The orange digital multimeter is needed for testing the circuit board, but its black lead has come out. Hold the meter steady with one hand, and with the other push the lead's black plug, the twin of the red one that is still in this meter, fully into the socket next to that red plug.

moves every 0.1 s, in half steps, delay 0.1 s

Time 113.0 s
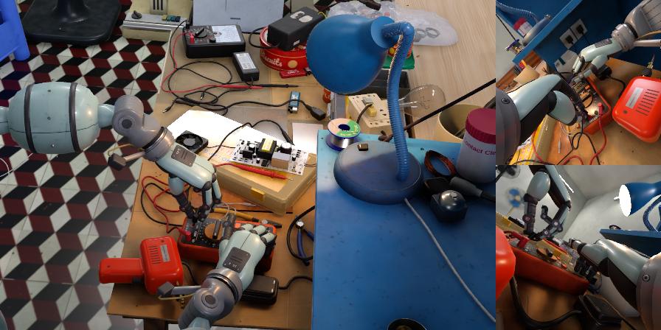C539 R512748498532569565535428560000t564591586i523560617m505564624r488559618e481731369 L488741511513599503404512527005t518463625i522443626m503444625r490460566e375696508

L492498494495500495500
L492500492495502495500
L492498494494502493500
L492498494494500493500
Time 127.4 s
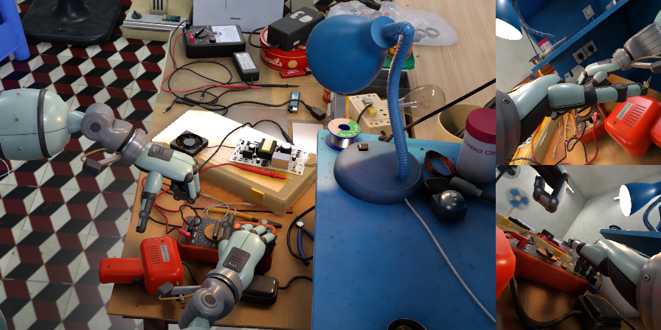C539 R512748499532569565535428560000t565590586i523560617m505563623r488558617e481731369 L484736507532595493408533520020t612493572i521458563m506460564r490462559e364698507

Rt500501500 Lt501474490
Lt498484497
hold
hold
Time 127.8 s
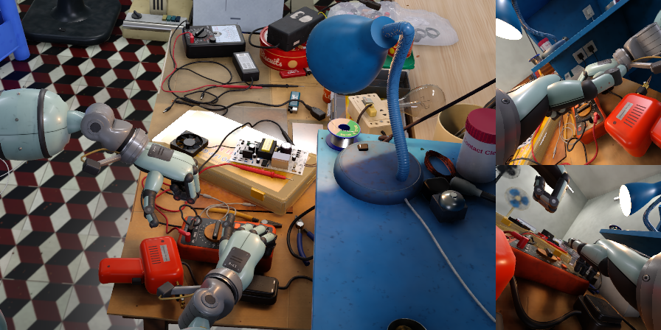C539 R512748499532569565535428560000t565591586i523560617m505563623r488558617e481731369 L484736507532595493408533520000t613466562i521458563m506460564r490462559e364698507

hold
Rt500499500
hold
hold
hold
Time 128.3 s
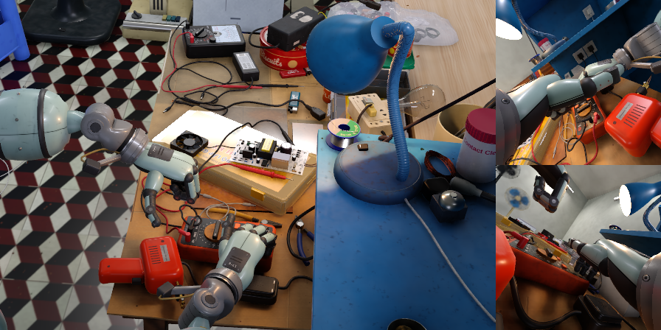C539 R512748499532569565535428560000t565590586i523560617m505563623r488558617e481731369 L484736507532595493408533520000t613465563i521458563m506460564r490462559e364698507

hold
Rt500501500
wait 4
Rt500499500
hold
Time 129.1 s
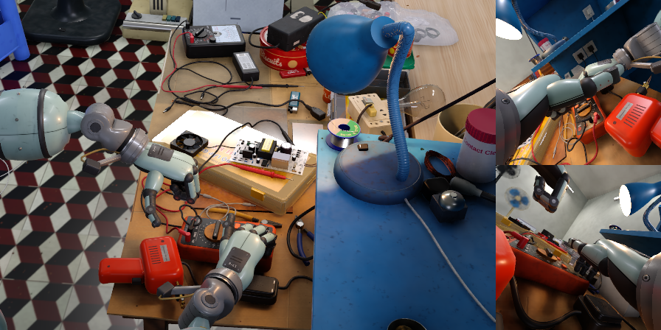C539 R512748499532569565535428560000t565591586i523560617m505563623r488558617e481731369 L484736507532595493408533520000t613465563i521458563m506460564r490462559e364698507

hold
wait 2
Rt500501500
hold
hold
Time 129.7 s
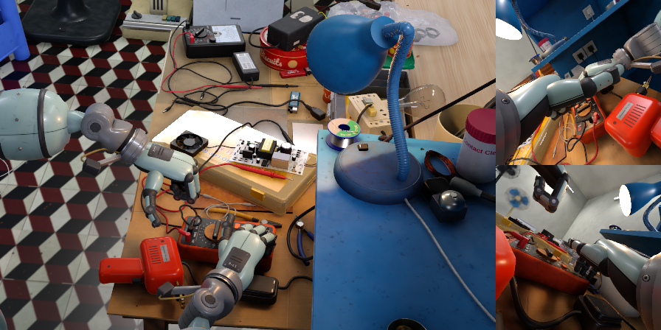C539 R512748499532569565535428560000t566590586i523560617m505563623r488558617e481731369 L484736507532595493408533520000t613465563i521458563m506460564r490462559e364698507

hold
hold
Rt500499500
hold
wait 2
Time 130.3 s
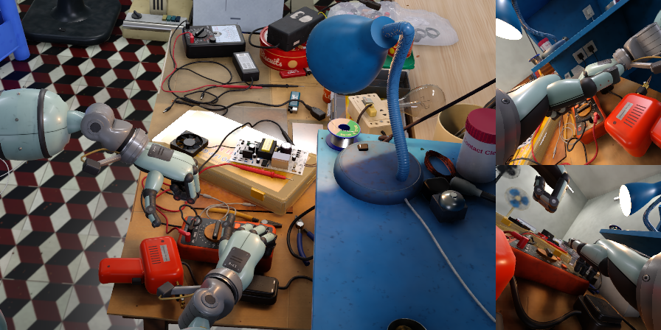C539 R512748499532569565535428560000t565590586i523560617m505563623r488558617e481731369 L484736507532595493408533520000t613465563i521458563m506460564r490462559e364698507

hold
Rt500501500
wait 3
Rt500499500
hold
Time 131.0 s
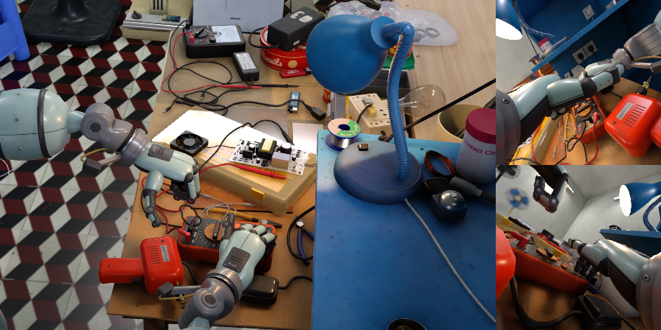C539 R512748499532569565535428560000t565591586i523560617m505563623r488558617e481731369 L484736507532595493408533520000t613465563i521458563m506460564r490462559e364698507

hold
Rt500501500
Rt500501500
hold
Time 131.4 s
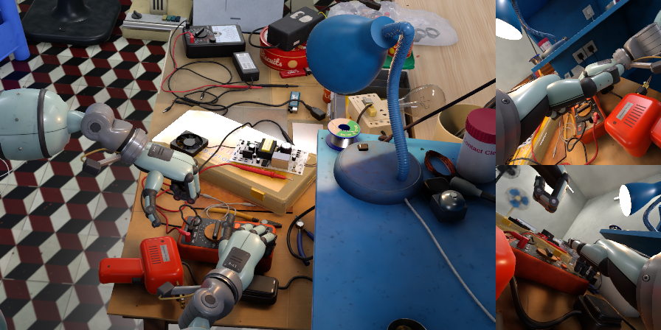C539 R512748499532569565535428560000t566590586i523560617m505563623r488558617e481731369 L484736507532595493408533520000t613465563i521458563m506460564r490462559e364698507

Rt500499500
hold
Rt500499500
hold
Rt500501500
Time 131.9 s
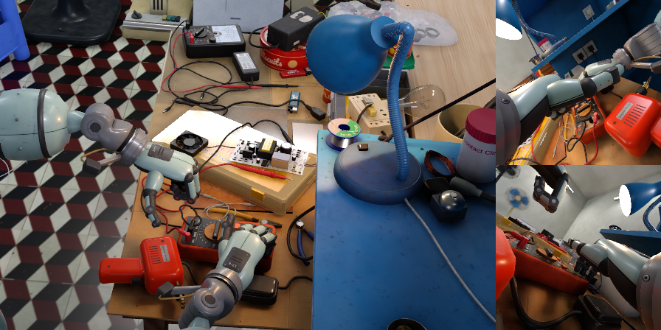C539 R512748499532569565535428560000t565590586i523560617m505563623r488558617e481731369 L484736507532595493408533520000t613465563i521458563m506460564r490462559e364698507

hold
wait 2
Rt500499500
Rt501499500
Rt500499500
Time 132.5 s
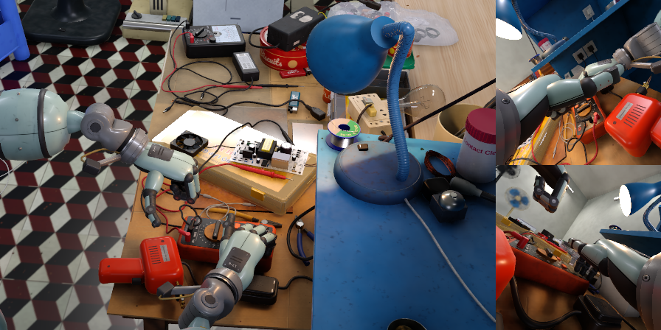C539 R512748499532569565535428560000t565590586i523560617m505563623r488558617e481731369 L484736507532595493408533520000t613465563i521458563m506460564r490462559e364698507

Rt499500500
hold
hold
hold
Rt501500500
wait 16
L498506492
L498512484502500498500
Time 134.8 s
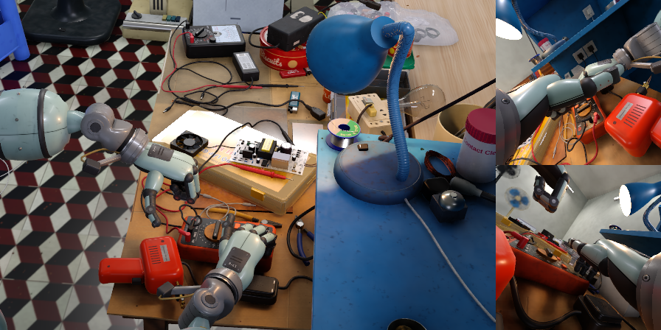C539 R512748499532569565535428560000t566590586i523560617m505563623r488558617e481731369 L484736507532595493408533520000t613465563i521458563m506460564r490462559e364699507

L499520478502498498500
L498524474500498498500
L498524474500498498500
L498526474
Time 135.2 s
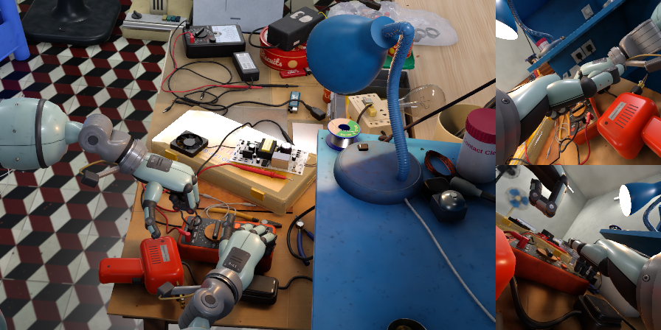C539 R512748499532569565535428560000t566590586i523560617m505563623r488558617e481731369 L484741503533594493408534519000t613465563i521458563m506460564r490462559e362701506

L500528480
L496532484500500498500
L496530493
L499524496
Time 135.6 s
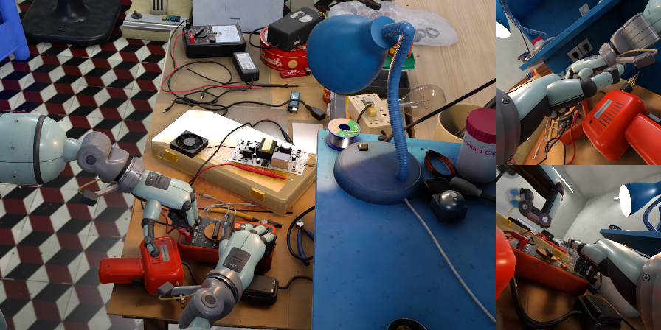C539 R512748499532569565535428560000t566590586i523560617m505563623r488558617e481731369 L484747499535594493408535519000t613465563i521458563m506460564r490462559e362705504

L500516498
L500510498
L498506498
hold
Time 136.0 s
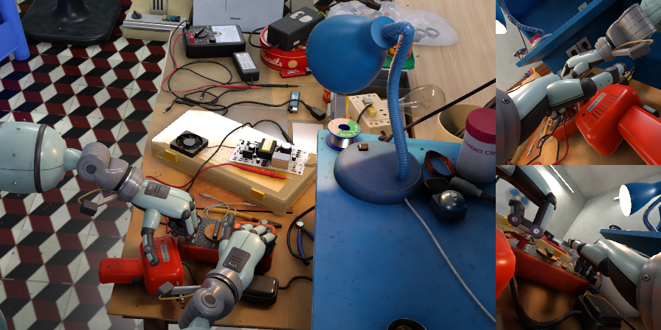C539 R512748499532569565535428560000t566590586i523560617m505563623r488558617e481731369 L484750499535594493408535519000t613465563i521458563m506460564r490462559e362706503

hold
hold
hold
hold
L500498498
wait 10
L498502498
L498504498
L498506498
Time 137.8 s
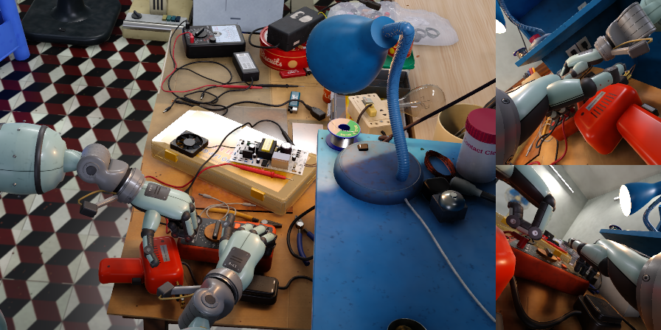C539 R512748499532569565535428560000t566590586i523560617m505563623r488558617e481731369 L484751499535594493408535519000t613465563i521458563m506460564r490462559e362706503

L499506496
hold
Lm499500501
Lm499501502
hold
L498504498m500501503
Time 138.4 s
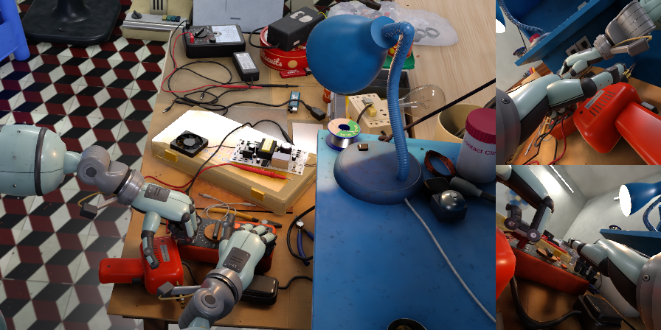C539 R512748498532569565535428560000t566590586i523560617m505563623r488558617e481731369 L484751499535593493409536519000t613465563i521458563m505460564r490462559e362706503

Lm500500503
Lm501499502
Lm501498501
Lm501497500
L499506496
L497508497m500499500
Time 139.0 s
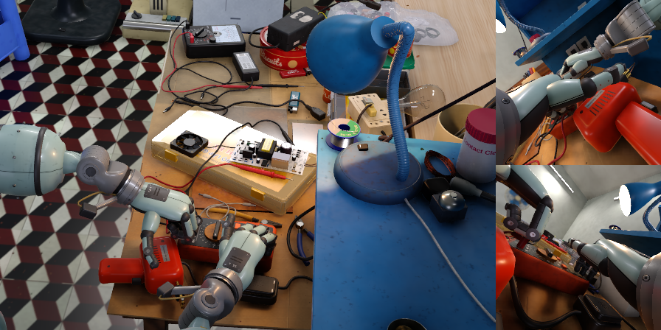C539 R512748498532569565535428560000t566590586i523560617m505563623r488558617e481731369 L484751499535593493409536519000t613465563i521458563m506458563r490462559e362706503

L497510497m500501500
L497512497m499503501
Lm499505501
L495512497m498505502
Lm499505502
Lm499502501
Lm501499500
Lm502496499
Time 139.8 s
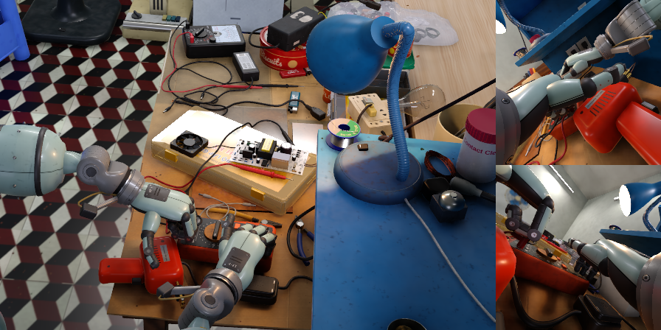C539 R512748498532569565535428560000t566590586i523560617m505563623r488558617e481731369 L484751499535593493409536519000t613465563i521458563m505462564r490462559e362706503

Lm503494499
L495514497m502494499
Rr500499500 Lm501496500
Lm499500502
L497514497m498504504
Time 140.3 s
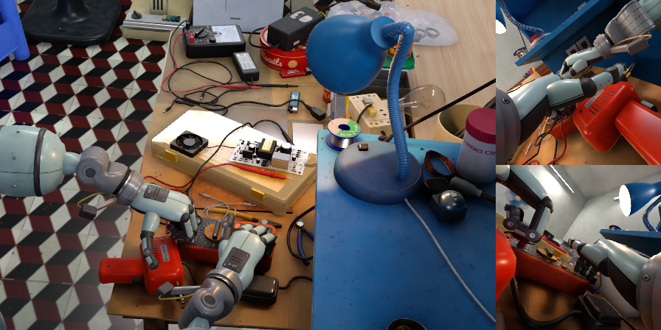C539 R512748498532569565535428560000t566590586i523560617m505563623r488558617e481731369 L484752499536593493409536519000t613465563i521458563m507455562r490462559e362706503

L497518497m496505503
L495522497m496505502
L495526497m496505502
Rt499501500 L493530497m499505502
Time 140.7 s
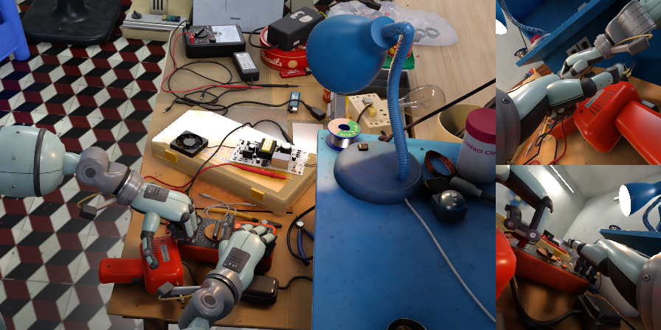C539 R512748498532569565535428560000t566590586i523560617m505563624r488558618e481731369 L484751499536593494409537519000t613465563i521458563m502460563r490462559e362707502

L493534497m503505502
Lm505503502
Lm505500502
L489536496m504497502
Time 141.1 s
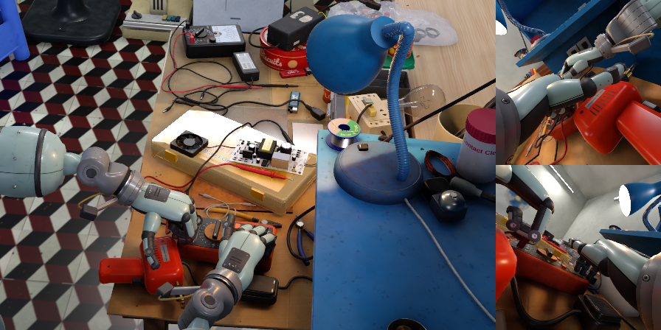C539 R512748498532569565535428560000t565591586i523560617m505563624r488558618e481731369 L485751499537593494409537520000t613465563i521458563m507463563r490462559e362707502

Lm502495503
Lm500495503
Rr500498499 Lm497497504
Lm496500505
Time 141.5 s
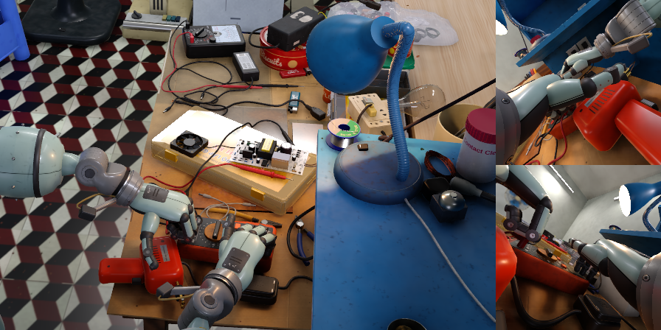C539 R512748498532569565535428560000t565591586i523560617m505563624r487558618e481731369 L484752499537593494409537519000t613465563i521458563m507456562r490462559e362707502

Lm496503506
L497532495497500507500m496504504
Lm497505503
L494534493m499506501
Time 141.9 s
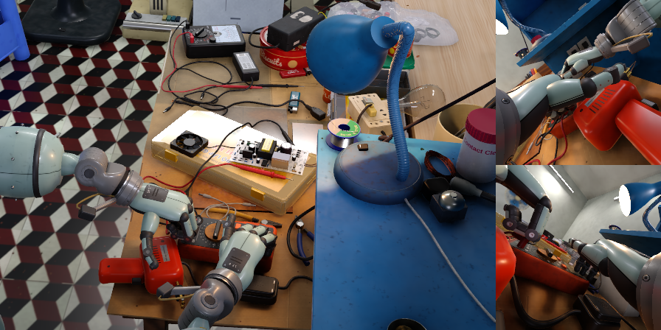C539 R512748498532569565535428560000t565591586i523560617m505563623r487558617e481731369 L484752500537593494409537519000t613465563i521458563m502459564r490462559e362707502

Lm503506501
Rt501499500r500499500 Lm505506501
Lm505504501
Lm505501501
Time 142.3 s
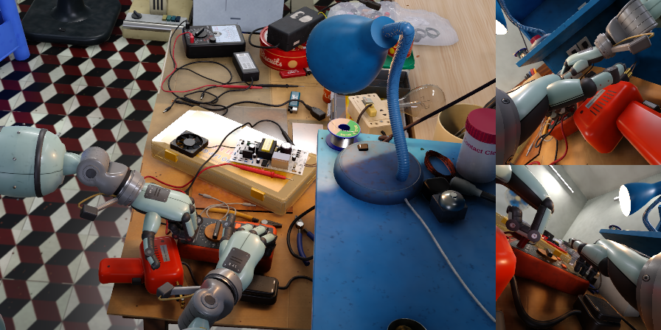C539 R512748498532569565535428560000t565590586i523560617m505563623r487558617e481731369 L485751499536593494409537519000t613465563i521458563m507463563r490462559e362707502

Rm500498500 Lm503497501
Lm500495501
Lm496494502
Lm496495504
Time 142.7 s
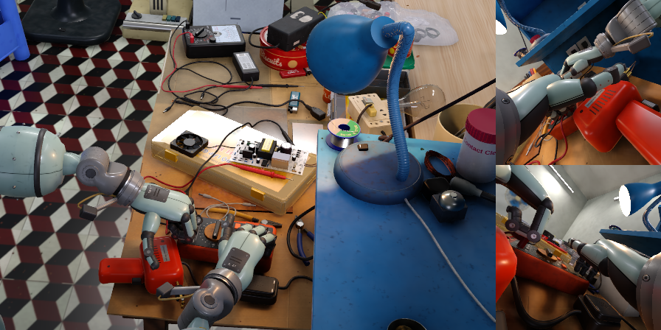C539 R512748498532569565535428560000t565590586i523560617m505563624r487558617e481731369 L484752500536593494409537519000t613465563i521457563m508457562r490462559e362707502

Rt499500500m500497499 Lm496498505
Rt499501500 Lm496502506
Rt499501499 Lm497504504
Rt499501499 Lm499505502
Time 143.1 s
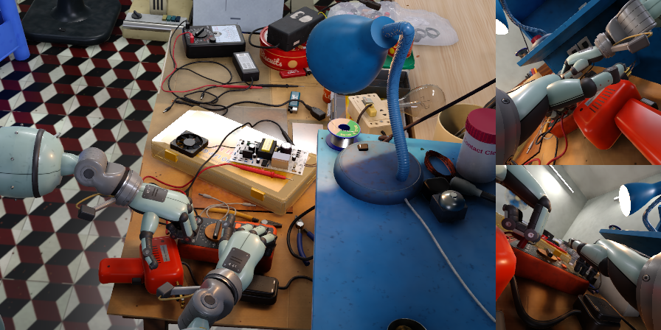C539 R512748498532569565535428560000t565591586i523560617m505563624r487558617e481731369 L484752500537593494409537519000t613465563i521458563m502456564r490462559e362707502

Lm502506500
Lm504507499
Lm505507498
Lm505506500
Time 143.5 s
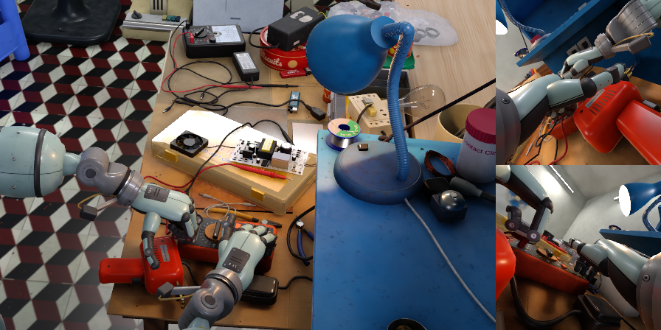C539 R512748498532569565535428560000t564591585i523560617m505563624r487558617e481731369 L485751499537593494409537519000t613465563i521458563m506462562r490462559e362707502

Lm505503501
Lm502500502
Lm498496503
Lm495493504
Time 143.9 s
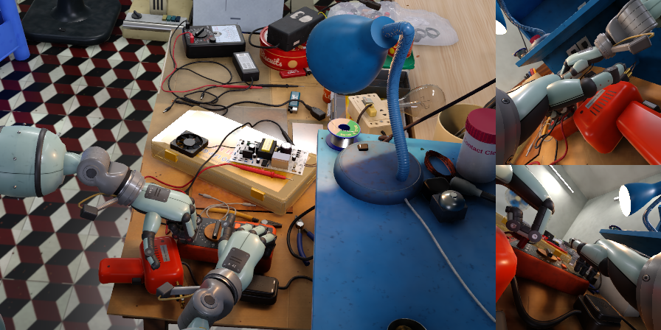C539 R512748498532569565535428560000t564591585i523560617m505563624r487558617e481731369 L484751499536593494409537519000t613465563i521457563m509462562r490462559e362707502

Lm495492504
Rt501499501 Lm496494505
Lm497498507
Lm499503506
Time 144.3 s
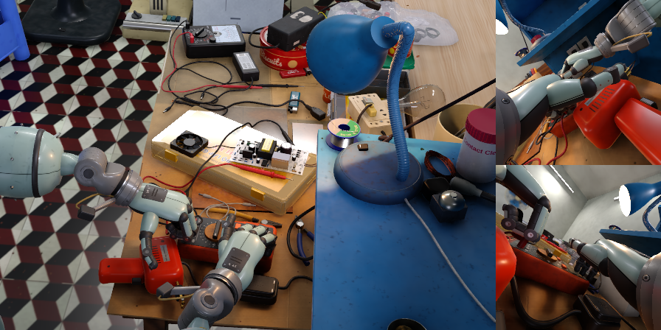C539 R512748498532569565535428560000t565591585i523560617m505563624r487558617e481731369 L484752500537593494409537519000t613465563i521458563m503454563r490462559e361707502

L498532490m501505503
Lm504507500
Lm504508497
Lm505508497
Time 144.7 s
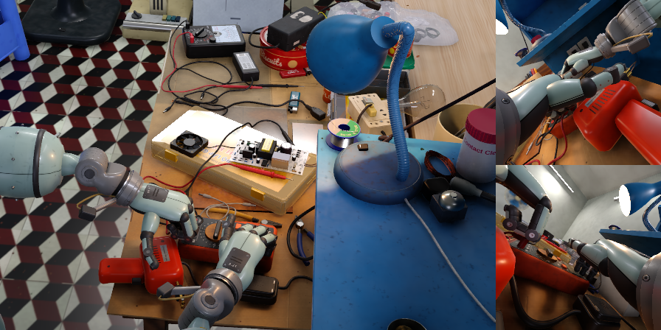C539 R512748498532569565535428560000t565590586i523560617m505563624r487558617e481731369 L485751499537593494409537519000t613465563i521458563m506459563r490462559e362707502

Lm505507497
Lm503505498
Lm499502500
Lm495498502
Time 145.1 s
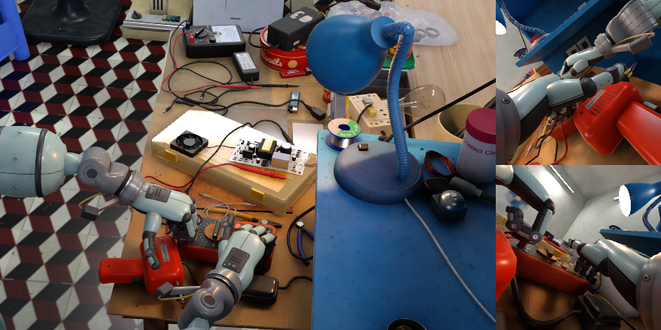C539 R512748498532569565535428560000t565590586i523560617m505563623r487558617e481731369 L485751499536593494409537519000t613465563i521458563m509464562r490462559e363707502

Rm500498500 Lm495494504
Lm496492504
Lm497492504
Lm499495506
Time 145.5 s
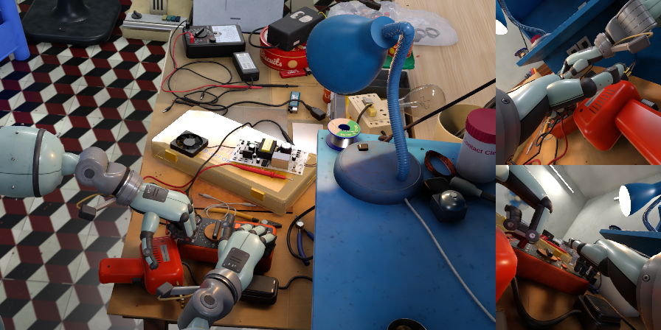C539 R512748498532569565535428560000t565590586i523560617m505563624r487558617e481731369 L484752500537593494409537519000t613465563i521458563m503456562r490462559e362707502

Lm501500507
Rm500497499 Lm504503505
Rt499501499 Lm504505502
Rr501498499 Lm504506500
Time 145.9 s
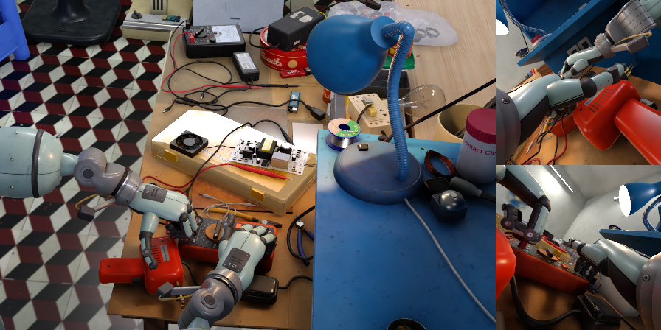C539 R512748498532569565535428560000t565590586i523560617m505563624r487558618e481731369 L484752499537593494409538519000t613465563i521458563m506456564r490462559e361707502

Rt499501499 Lm504507497
Rt499501500 Lm502508497
Lm499508496
Rr500499500 Lm495507498
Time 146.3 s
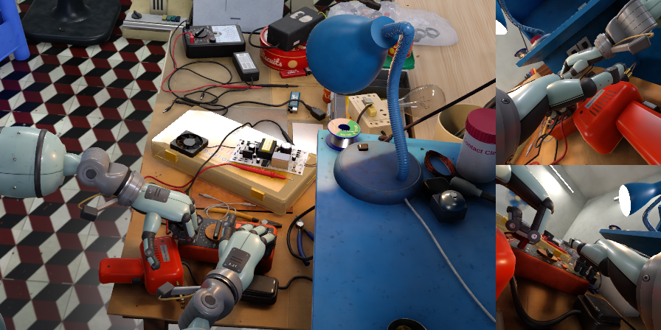C539 R512748498532569565535428560000t563592585i523560617m505563624r488558617e481731369 L485751499537593494409537519000t613465563i521458563m508462562r490462559e363707502

Lm495503500
Rt501499500 Lm495498502
Lm497493504
Lm500492504
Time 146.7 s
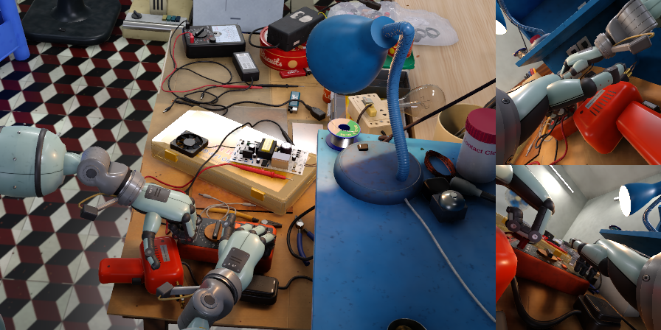C539 R512748498532569565535428560000t564591585i523560617m505563624r488557617e481731369 L484751499536593494409537519000t613465563i521458563m502462562r490462559e362707502

Lm502492503
Lm504494505
Lm504498506
Lm503502507
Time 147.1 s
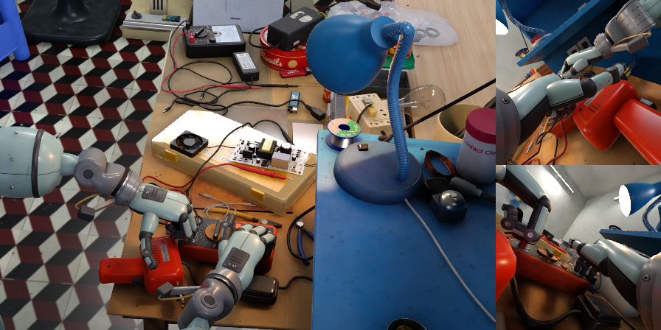C539 R512748498532569565535428560000t564591585i523560617m505563624r488558617e481731369 L484752499537593494409538519000t613465563i521458563m506454563r490462559e361707502

Lm503504503
Lm501506500
Lm498508497
Lm496508496
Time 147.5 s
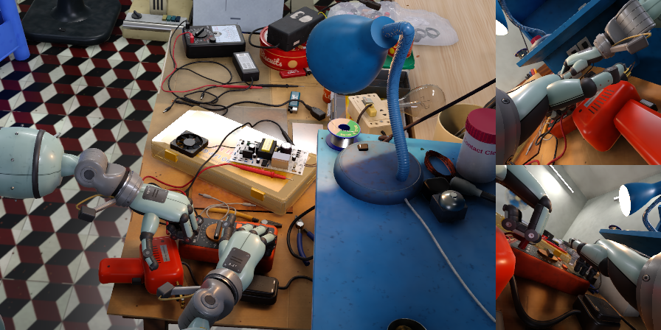C539 R512748498532569565535428560000t564591585i523560617m505563624r488558617e481731369 L484752499537593494409538519000t613465563i521458563m508458563r490462559e362707502

Lm495508496
Lm494507498
Lm496504500
Lm500499502
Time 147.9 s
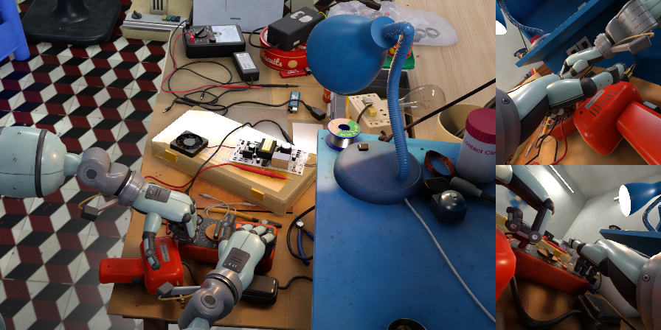C539 R512748498532569565535428560000t564591585i523560617m505563624r488558617e481731369 L485751499536593494409537519000t613465563i521458563m502465562r490462559e363707502

Lm504494503
Lm505492504
Lm504492503
Lm503493505
